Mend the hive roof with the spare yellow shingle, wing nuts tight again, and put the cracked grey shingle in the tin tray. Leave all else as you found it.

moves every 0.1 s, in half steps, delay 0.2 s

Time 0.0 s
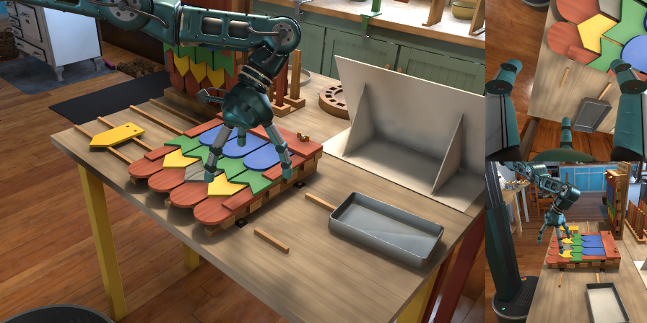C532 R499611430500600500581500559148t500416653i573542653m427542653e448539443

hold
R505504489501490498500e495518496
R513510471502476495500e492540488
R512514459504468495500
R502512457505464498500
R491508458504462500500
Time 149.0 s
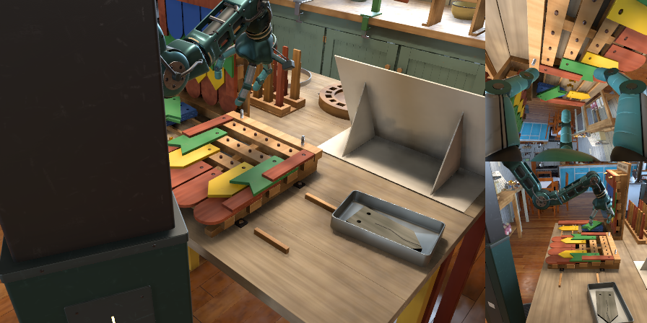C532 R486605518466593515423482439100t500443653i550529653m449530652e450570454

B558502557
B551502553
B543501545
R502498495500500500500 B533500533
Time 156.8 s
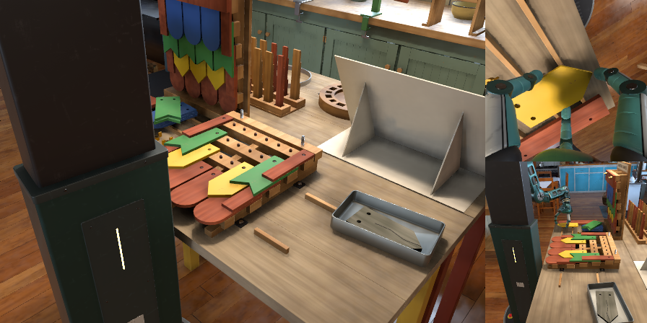C532 R400640523488599491403490524089t500449652i550529653m458525654e399579467

R501454494531500505500
R500440496525500503500
R500430500517500501500
R499452502508500502500
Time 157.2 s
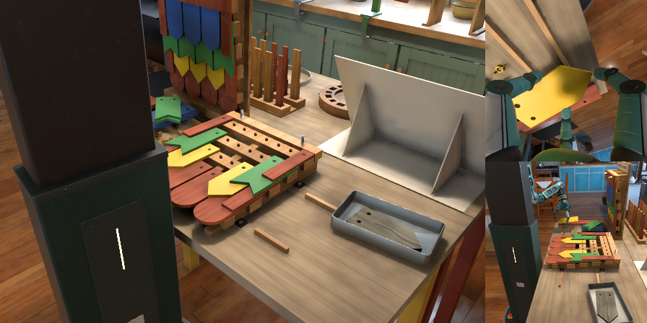C532 R400630523485598513404482521089t500449652i550529653m458525654e400581455

hold
R500500500
hold
hold
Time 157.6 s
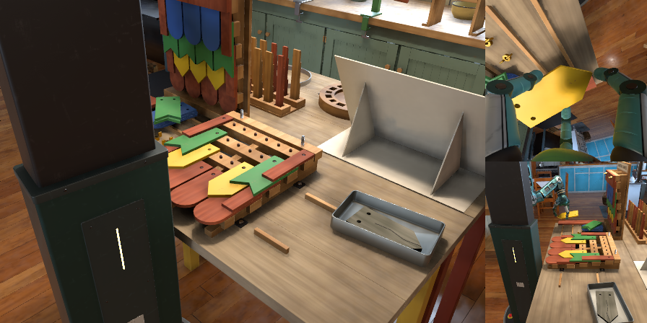C532 R400623523484597516404481520089t500449652i550529653m458525654e401581454

R500510500e500510500
R500526500e500526500
R500542500e501540498
R500550500e501544498
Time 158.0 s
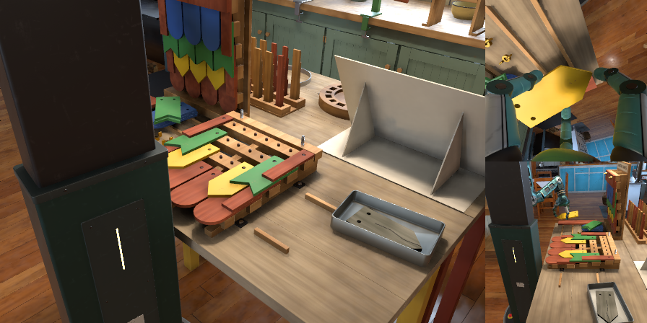C532 R400626523484597516404481520089t500449652i550529653m458525654e401583454

R500554500e501544498
R500548500e501542498
R500538500e500542500
R500532500e499542502
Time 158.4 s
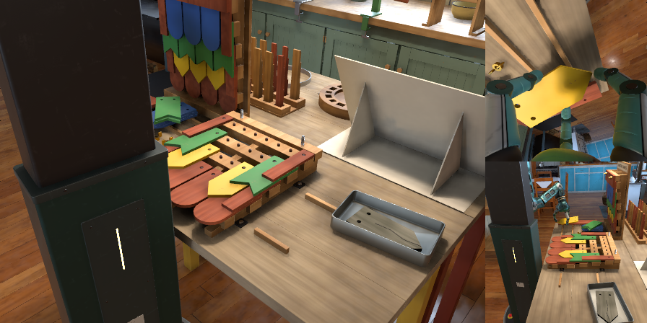C532 R400637523484597516404481520089t500449652i550529653m458525654e401592454

R500520500e499534502
hold
hold
hold
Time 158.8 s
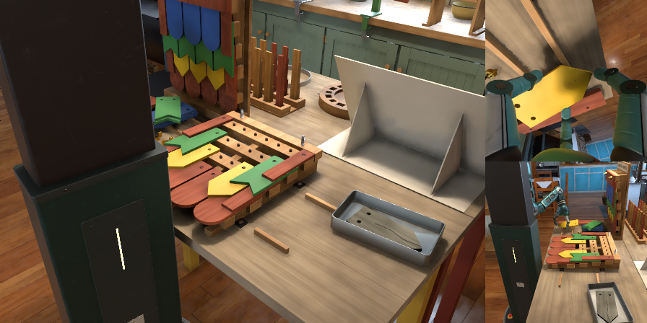C532 R400641523484597516404481520089t500449652i550529653m458525654e401599454

R500502500
hold
R500494500504500500500
R500482500508500502500
R505466494513500501500
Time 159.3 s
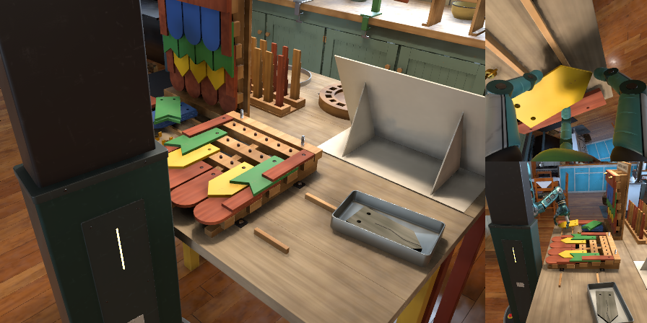C532 R400641523484597517404481520089t500449652i550529653m458525654e401599453

R516454485517500501500
R537456471514500502500
R565470455503500499500
R583484443490500498500
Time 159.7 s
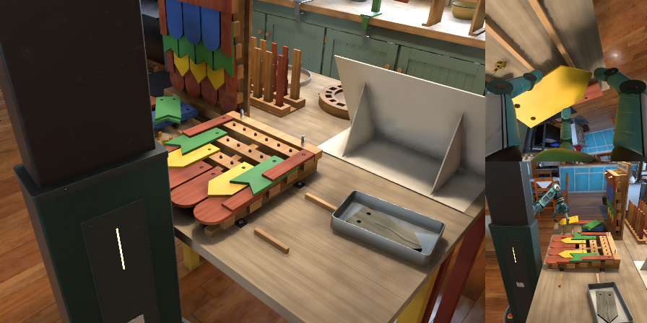C532 R403633520483595527404477518089t500449652i550529653m458525654e401599447

R589494440481500498500
R589500440475500497500
R589500440472500498500
R589500440471500500500
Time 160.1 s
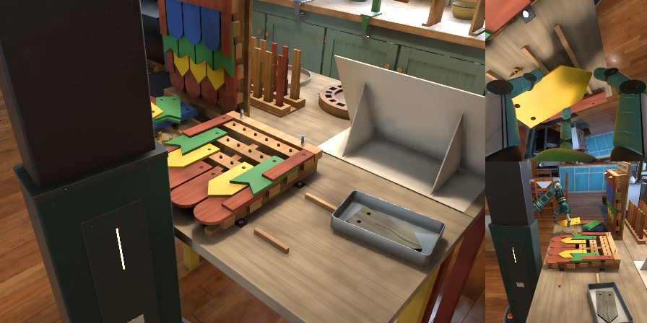C532 R422631507483597516404480520089t500449652i550529653m457525654e400599443

R590500438472500503500
R592500439473500505500
R592502439476500504500
R592502439480498504500
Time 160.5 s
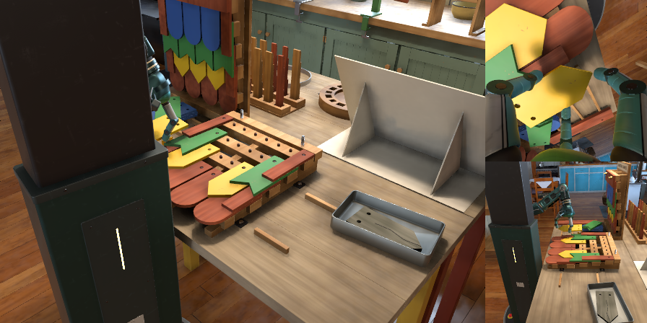C532 R440631494480598497405481524089t500449652i550529653m457525654e402599450

R592500439483498503500
R592500439484500501500
R590502438485500500500
R580504446487498500500
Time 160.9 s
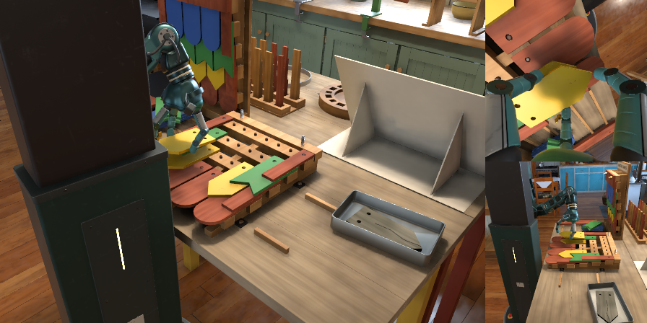C532 R460631480477596485405481526089t500449652i550529653m457525654e409598455

R560510459489498499500
R537510477492500498500
R515504491
R503500497
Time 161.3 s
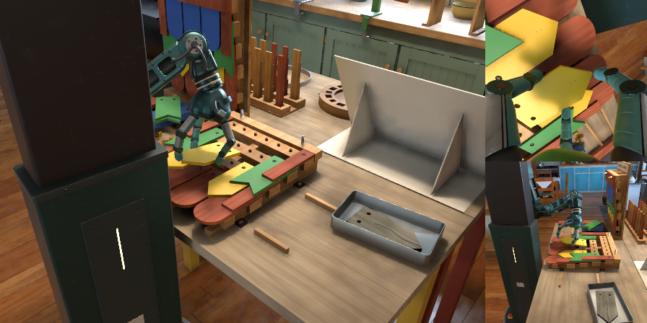C532 R473632471476595478405482527089t500449652i550529653m457525654e416597457

hold
hold
hold
hold
hold
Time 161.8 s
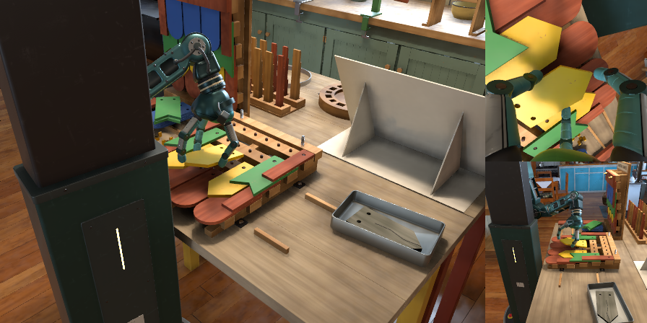C532 R473632471477595477405483527089t500449652i550529653m457525654e416597457

R499506502500502504500
R499514502500502509500
R500514500500502509500
R500512500
R498510499
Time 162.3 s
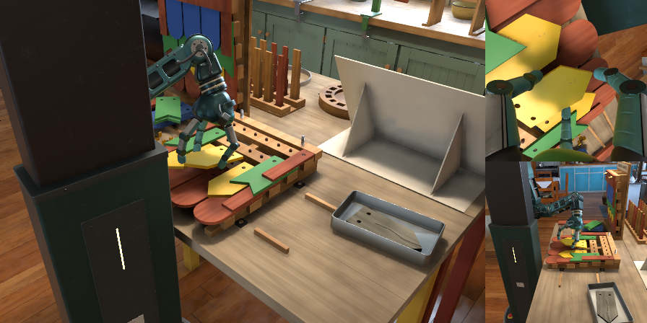C532 R473634471472594478406479528089t500449652i550529653m457525654e418597458

R495508496
hold
hold
hold
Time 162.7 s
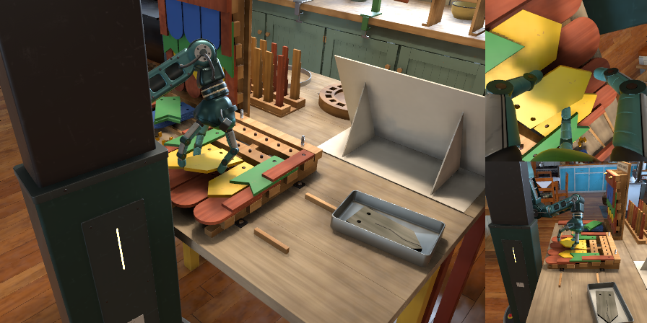C532 R473636471472593478407478528089t500449652i550529653m457525654e417597457

Rt500481499i508505500m485509499
Rt500474497i513508499m483510499
Rt500473496m481511498
Rt500478495i511506498m483510497
Rt500497500i508505499m490506499
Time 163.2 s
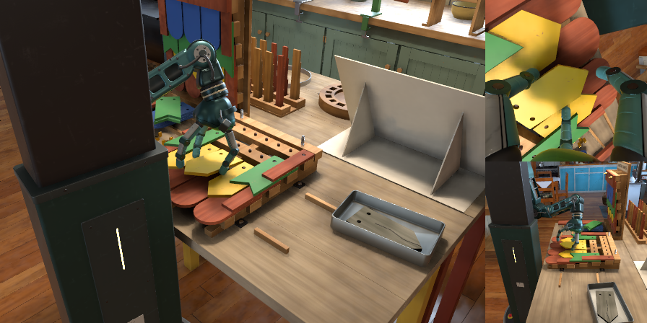C532 R472636470472593478407478528116t500431651i559534653m446531654e417597457

Rt500510503i507504499m493504499
Rt500516504i506503500m494503500
Rt500526503i506503499m494503499
Rt500527502i506503499m494503499
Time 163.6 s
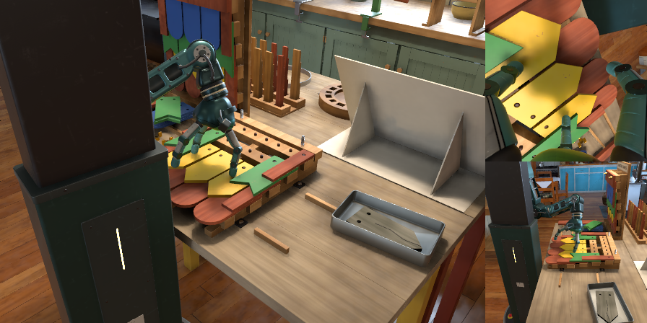C532 R473636470472593478406478528138t500425650i569540651m433539652e417597457

Rt500522502i506504499m494503499
Rt500512501i506503499m494503499
R500500500t500505500i505503498m494503498
R498496504t500476499i492495503m507496502
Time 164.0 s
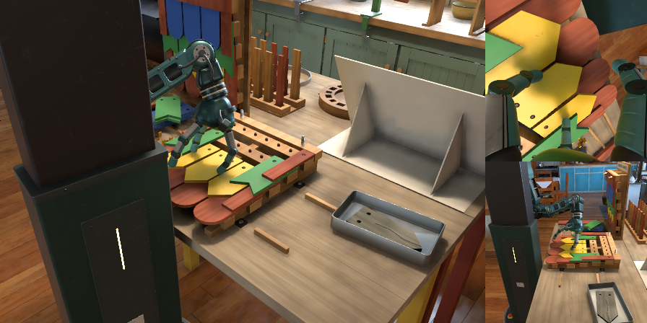C532 R472636470472593478407478528130t500454653i577544650m425543651e417597457

R492476527502496496500t500478499i486492503m513493502
R486456555504492491500i484491503m515492502
R480464577508490488500t500494499i488493501m512493501
R476484590508488486500t500499500i490494500m511494500
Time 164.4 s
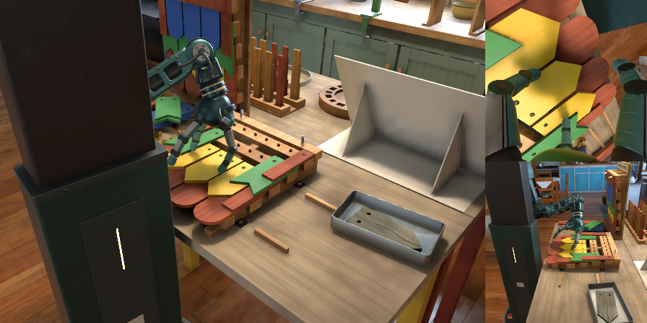C532 R471633474474594478406480526131t500436653i569540652m432539652e417597459

R474496596507488485500t500502500i494497500m505497500
R474500596507488485500t500504501i491495502m509495502
R474500596508488486500t500496500i499499500m501499500
R474500596510486487500t500499500i497498500m502499500
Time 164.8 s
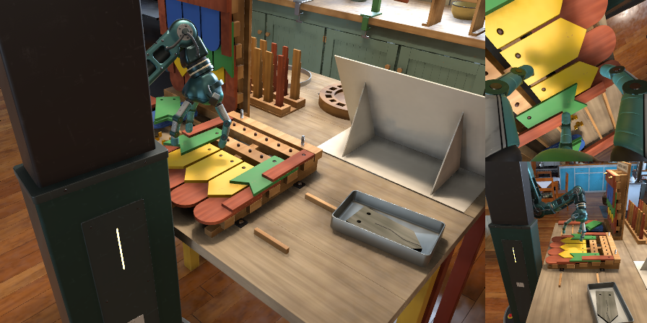C532 R467629493486597481402489517115t500435653i558533653m443533652e415596464

R474500596508486486500t500501499m500500499
R474500596509488484500t500505499
R474498596509488484500t500512500i486492500m515491500
R474500596508486486500t500501500i500500499m500500499
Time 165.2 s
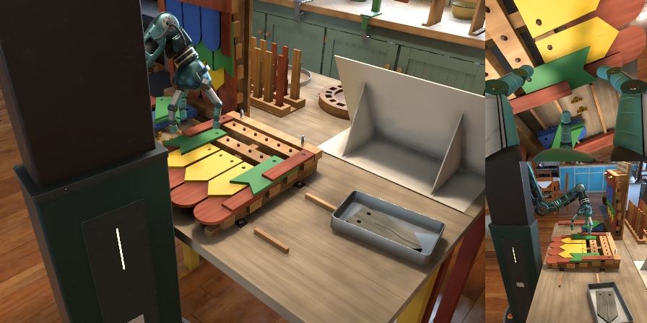C532 R462629514498599486400499507110t500436653i554531653m446531653e413595471

R476500597508486486500m498501500
R476500595509488484500
R475500594509488484500
R474500596508486486500i501501500
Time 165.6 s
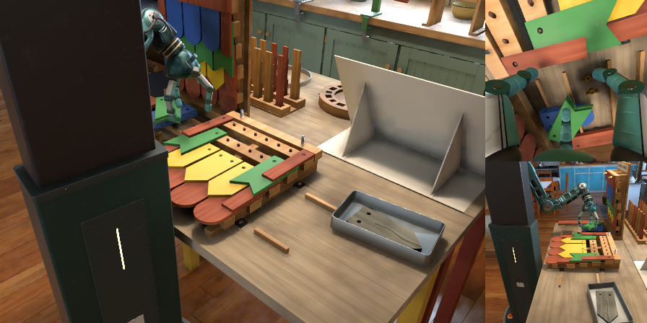C532 R457629535510599492401510497104t500439653i552530652m448530653e412592480

R474502596508486486500
R474506589508488486500
R479514570508490488500
R487520547506494492500
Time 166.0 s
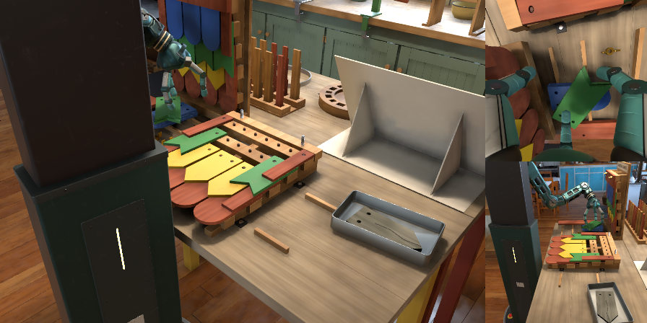C532 R451630555521598499403521489108t500438653i554531652m446531653e409587491

R494516522
R499506506503498499500
R501500498
hold
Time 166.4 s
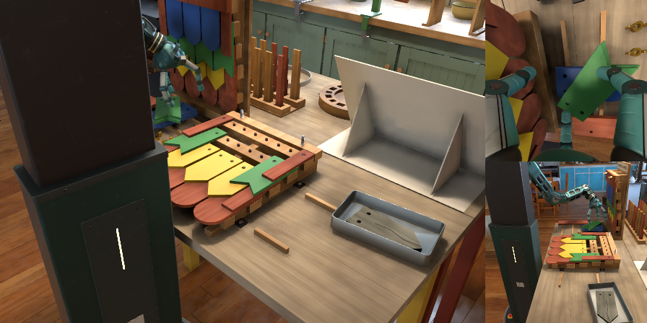C532 R449633564526596502405526486108t500438653i554531652m446531653e408585495

hold
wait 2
R500500500
hold
hold
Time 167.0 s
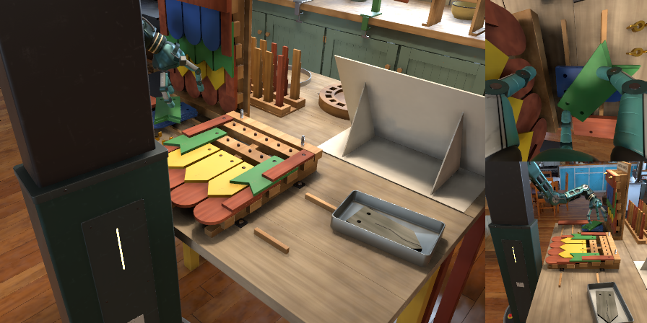C532 R449633564526596503405526486108t500438653i554531652m446531653e408586494

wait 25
Ri505503501m493504501
Ri510506499m489506499
Ri510506499m489506499
Ri510506499m490506498
Ri507504499m492505499
Ri506504500m493504499
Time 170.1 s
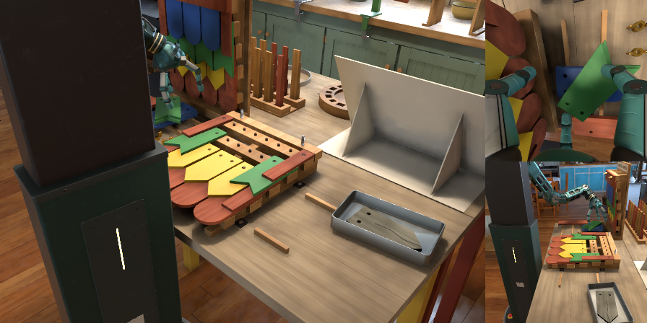C532 R449633564526596503405526486122t500438653i563536652m436537652e408586494

Ri506504499m494504499
Ri506503499m494504499
Ri506504498m494504498
Ri506504498m494503498
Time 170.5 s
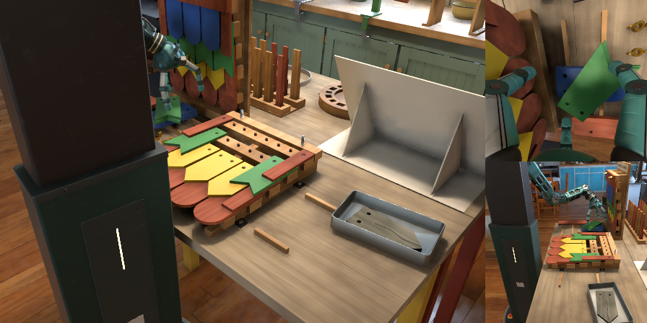C532 R449633564526596503405526486136t500437653i571541651m427542651e408586494

Ri506503499
Ri505503499
R500502500i502501499
R499514502
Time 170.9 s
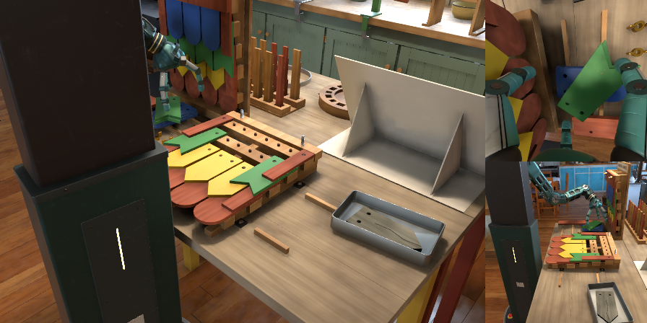C532 R449633564526596503405526486147t500437652i580546649m421546649e408586494

R499524502
R498530504
R498530504
R499518502
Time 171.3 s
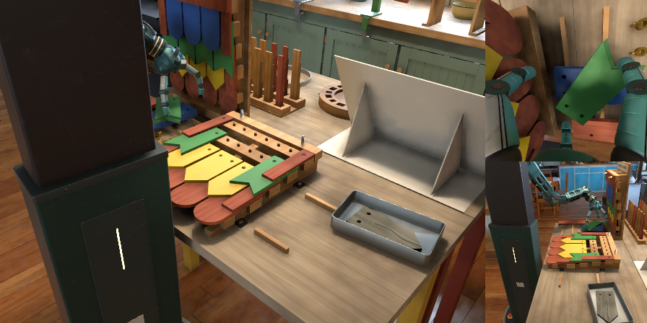C532 R449637564526596503405526486147t500437653i580546648m421546649e408585495

hold
hold
Ri494497503m506496503
Ri492495504m508495503
hold
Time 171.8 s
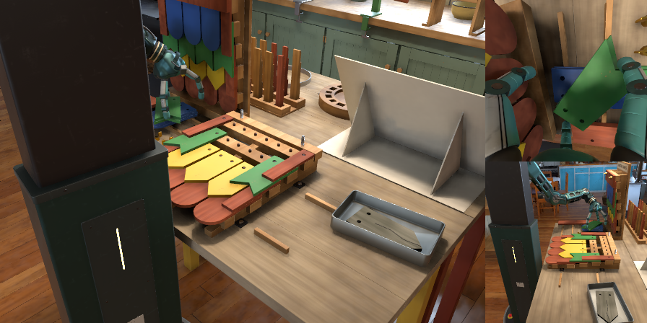C532 R449640564526596503405526486147t500437653i579546649m421545649e408585495

Ri490495504m505497502
R500502500i486492506m506496503
Rm508495504
Rm511493505
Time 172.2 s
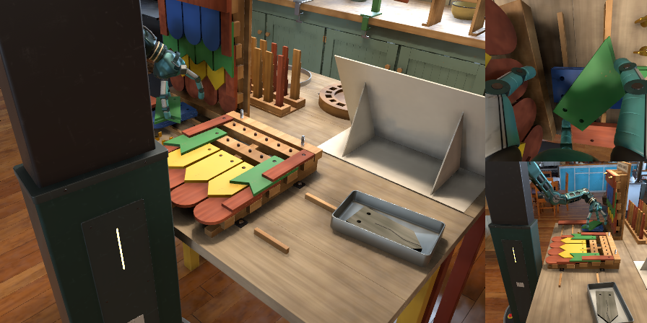C532 R449640564526596503405526486140t500437653i575543651m426543651e408585495

Rm514492505
Ri488493504m517490505
hold
Rm517490505
Rm517490505
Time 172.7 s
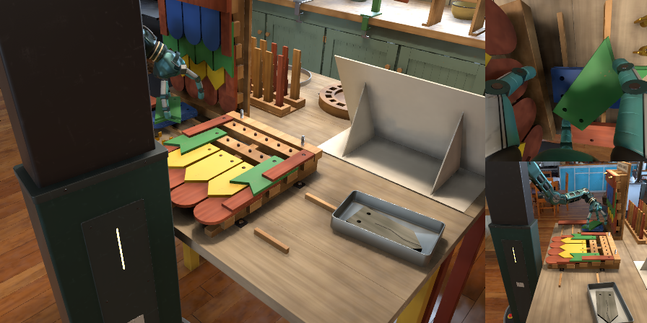C532 R449639564526597502405526486139t500438653i575544651m428542652e408585495

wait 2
R500500500
R500492500
R500482500
R500468500
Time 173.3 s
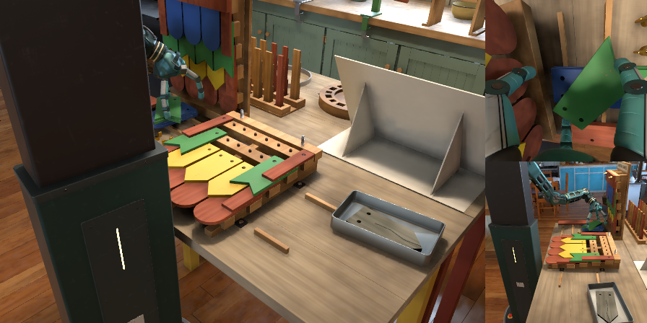C532 R449639564526596503405526486138t500438653i576544650m429541653e408585495

R500462500
R500474500
hold
hold
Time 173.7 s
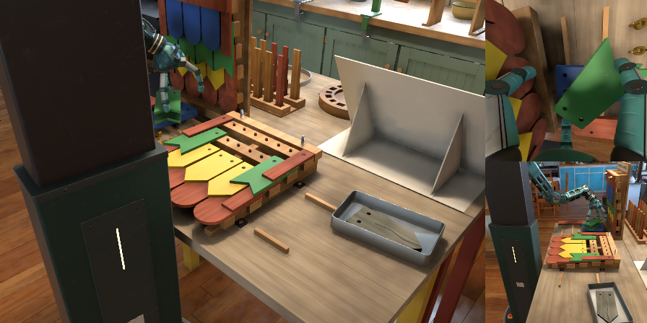C532 R449633564526596503405526486138t500438653i576544650m429541653e408585495

R500500500
R501498498
R505490489500504500500
R513482477499508502500
R524482458499514502500
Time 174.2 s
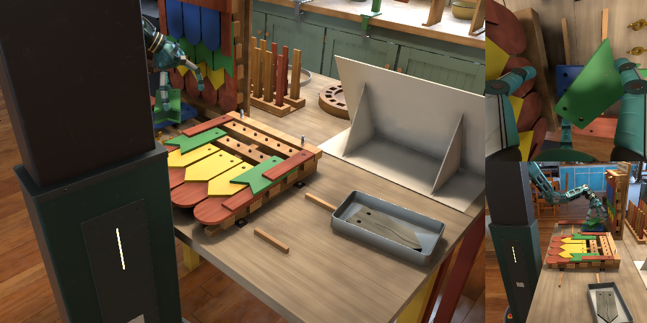C532 R449632564526596503405527487138t500438653i576544650m429541653e408585494

R533488442500520500500
R540496428500524500500
R545498421500526500500
R546500418500528500500
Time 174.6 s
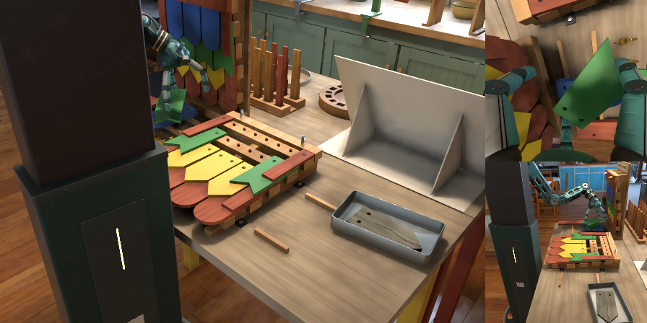C532 R456629552526597499403526500138t500438653i576544650m429541653e410589489

R547500416498530499500
R546500418497530501500
R546500420499528502500
R546500418500528500500
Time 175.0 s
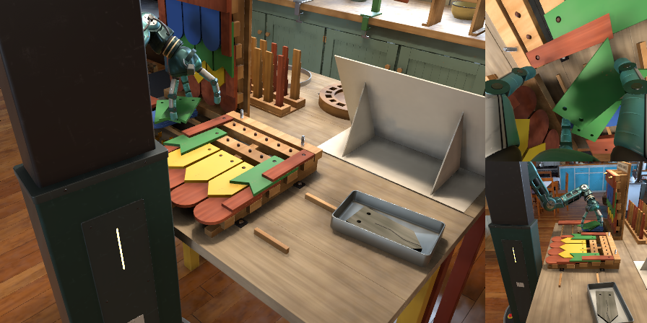C532 R466629534525597494405525520138t500438653i576544650m429541653e413592481

R546500418498528499500
R546500418498528499500
R546500418498528499500
R546500418500528500500
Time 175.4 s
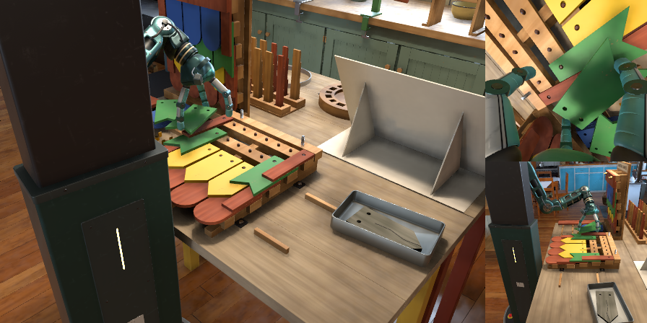C532 R476629517523597489411525539138t500438653i576544650m429541653e415594474

R548500419499528502500
R546502418497528501500
R545506421498528499500
R535516439498522499500
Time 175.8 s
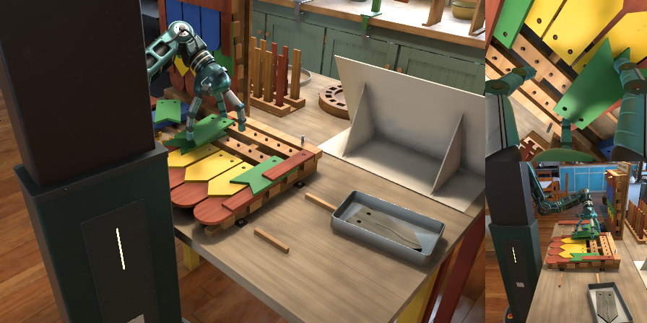C532 R485630499519597485421524556138t500438653i576544650m429541653e419595469

R523522460498514499500
R511516481
hold
hold
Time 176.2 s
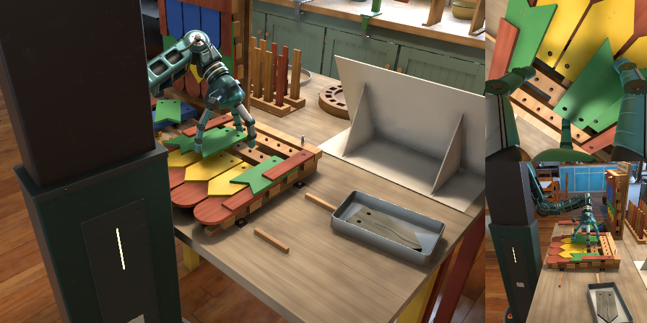C532 R491633489517597482428525565138t500438653i576544650m429541653e421595467

hold
hold
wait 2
R500506500502500501500
R500512500504502500500
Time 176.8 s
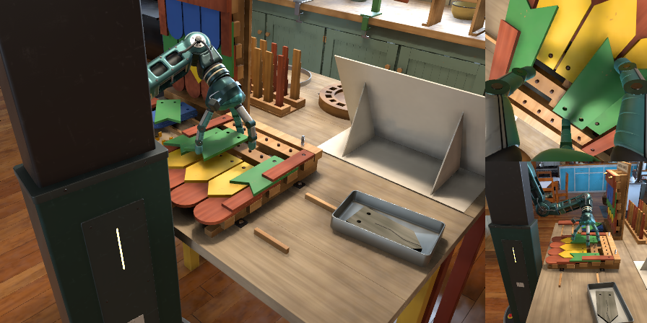C532 R491633489517597482428525565138t500438653i576544650m429541653e421595467

R499514497
R499514497
R498514499
R498512499
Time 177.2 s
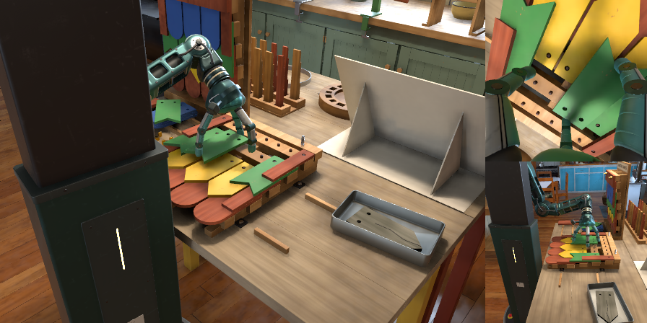C532 R491636489517597483428524566138t500438653i576544650m429541653e420595466

R500508500
hold
hold
Rt500502499i504502498m493504497
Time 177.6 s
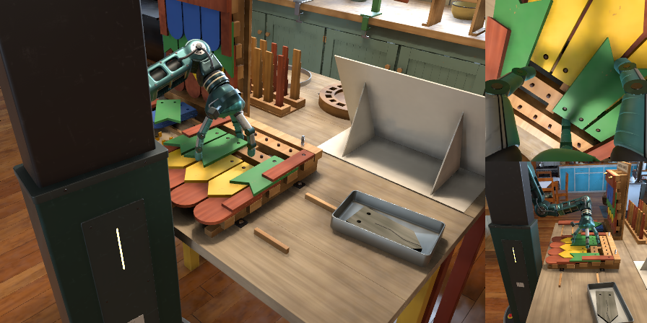C532 R491638489517597483428524566138t500438653i577544650m429541653e420595466

Ri506504496m487507494
Ri509505495m484509492
Ri506503496m488507493
Ri500500501m497502498
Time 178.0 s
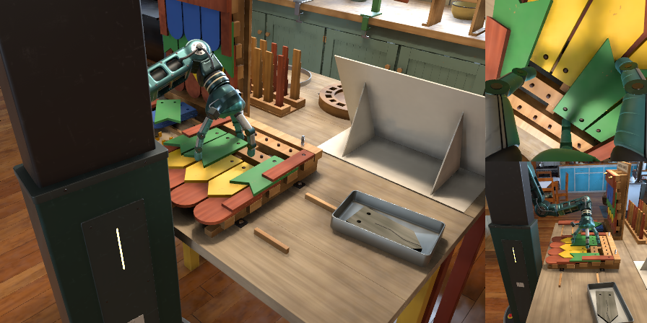C532 R491638489517597483428524566145t500439652i580546648m422545650e420595466

Ri497498502m500500499
Ri496498503m502499501
Rt500501500m504498501
Rm504498502
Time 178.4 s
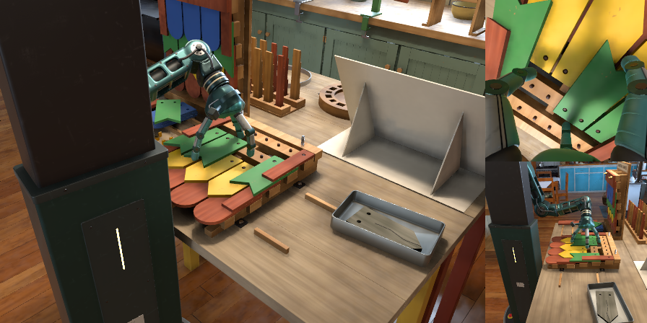C532 R491638489517597483428524566148t500439652i582547648m419546648e420595466

hold
R498500499m499500500
hold
R498496504500498500500m498501499
R489470519500492500500
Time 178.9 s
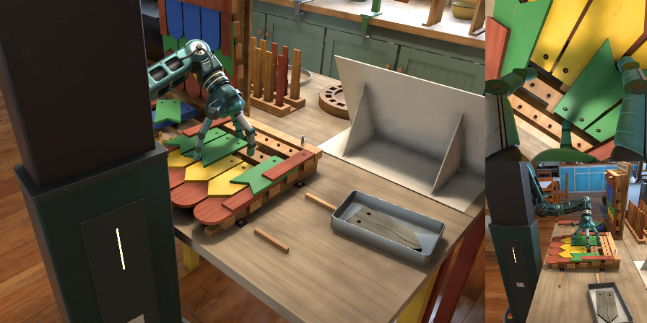C532 R491638489517597484428524566145t500440652i580546649m422545650e420595466

R477446540500486500500
R464454565500478500500
R454480580498472499500
R449496587498470499500
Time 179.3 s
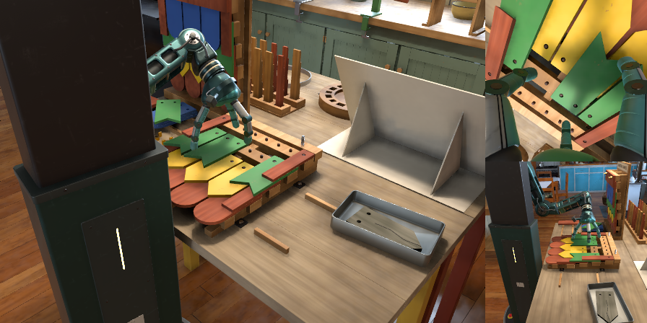C532 R486630497519597486422524558145t500440652i580546649m421545649e419595468

R448500589500470500500
R450500589500470500500
R451500588500470500500
R451500588502470501500
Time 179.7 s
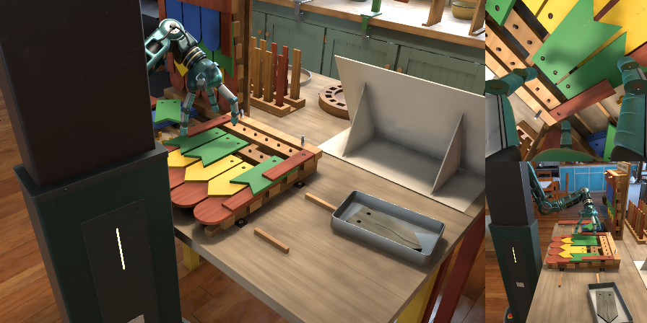C532 R476629516523597489412526539145t500440652i580546649m421545649e415594474

R449500587502470501500
R451498588500468500500
R451500588500468500500
R450500589503470499500
